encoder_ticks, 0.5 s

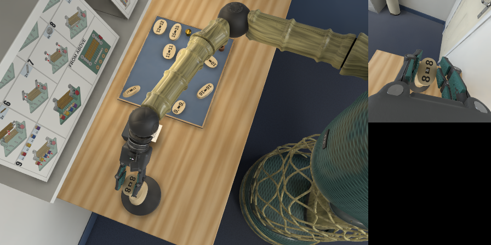R joints 80 14 100 91 90 53 -15, 740 306 312, 4 71 -70, 100 -5 1, 44. Torso joints 713. Base. Camera 527 401 1369, 10 -31 -95, -95 -30 0
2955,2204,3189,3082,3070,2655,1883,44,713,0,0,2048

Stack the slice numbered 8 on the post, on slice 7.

2909,2204,3167,3071,3040,2623,1861,35,713,0,0,2048
